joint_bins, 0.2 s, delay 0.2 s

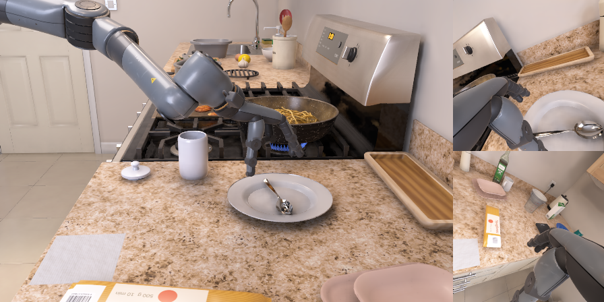R joints 83 47 -62 87 -118 79 -123, 627 -23 1154, 0 0 -100, 100 0 0, 96, tips 17 -13 122, 29 106 123, 6 107 125, -18 107 121. L joints 62 52 -76 50 42 -65 109, 742 519 987, 22 9 -97, -22 -96 -14, 96, tips 17 11 122, 29 -104 124, 6 -104 125, -13 -40 67. Torso joints 739. Camera 1201 -97 1302, -64 67 -36, 72 69 0

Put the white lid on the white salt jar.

128 128 128 129 128 128 128 255 128 128 128 128 128 128 128 128 128 128 128 128 128 137 131 143 127 121 130 255 128 124 130 128 129 129 128 129 128 128 128 128 128
